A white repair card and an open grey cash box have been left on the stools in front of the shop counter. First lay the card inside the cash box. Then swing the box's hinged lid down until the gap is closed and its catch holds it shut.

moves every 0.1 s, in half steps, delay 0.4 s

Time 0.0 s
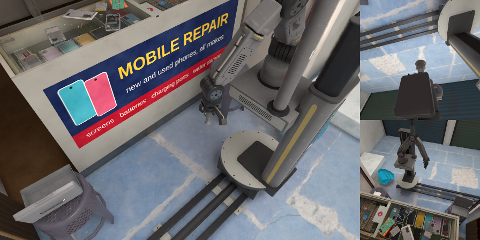C551 R521702408500600500576500566040e569582427

hold
R500502500
R500510500e500510500
R500518500e500520500
R500526500e503528501
R500534500e501534502
R500542500e497540499
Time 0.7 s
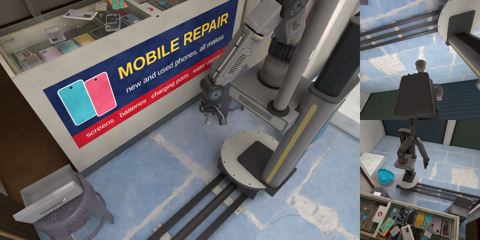C551 R521703408500600500576500566040e569583427

R500548500e494544496
R499548498e497544497
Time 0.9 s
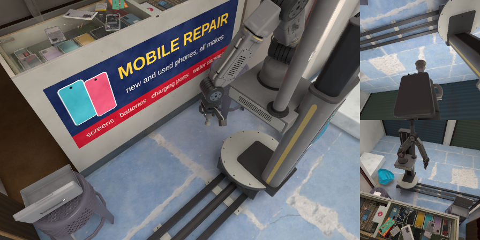C551 R521705408500600500576500566040e569586427

R500544500e499542498
R500540500e500540500
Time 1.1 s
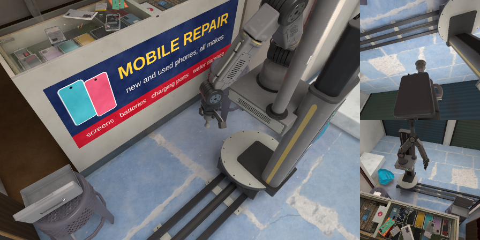C551 R521709408500600500576500566040e569590427

R500540500e500540500
R500540500e500540500
